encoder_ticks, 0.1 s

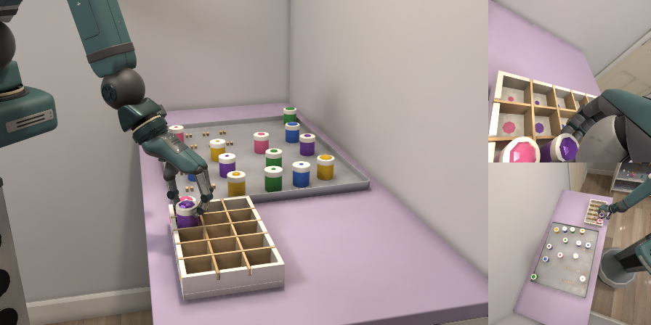R joints 87 32 130 -19 0, 97 -467 77, 0 0 -100, 4 -100 0, 33, tips 15 22 124, 21 69 125, 4 71 125. Torso joints 659. Base. Camera -596 -1022 504, 79 49 -37, 52 -85 -2
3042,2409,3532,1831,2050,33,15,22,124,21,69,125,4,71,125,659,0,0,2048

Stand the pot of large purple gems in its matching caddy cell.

3042,2435,3527,1808,2050,18,16,34,122,21,63,124,4,66,124,659,0,0,2048
